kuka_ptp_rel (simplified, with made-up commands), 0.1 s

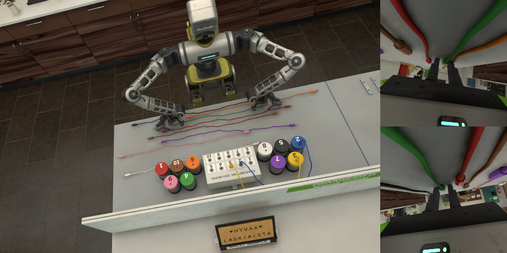R joints 96 48 -142 126 59 -103 -2, 286 -385 17, -1 -79 -61, 100 -1 0, 21. L joints 91 45 -135 125 61 -106 -1, 290 358 17, -1 79 -62, -100 0 1, 21. Torso joints 427. Base. Camera 1112 -72 1351, -50 -7 -86, 14 98 -17

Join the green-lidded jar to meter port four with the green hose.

R: PTP_REL {A1 -0.09, A2 0.00, A3 -0.04, A4 -0.13, A5 -0.09, A6 0.10, A7 -0.05}
L: PTP_REL {A1 -0.11, A2 -0.10, A3 0.03, A4 -0.04, A5 0.02, A6 -0.01, A7 0.10}
L: GRIP(22.0)
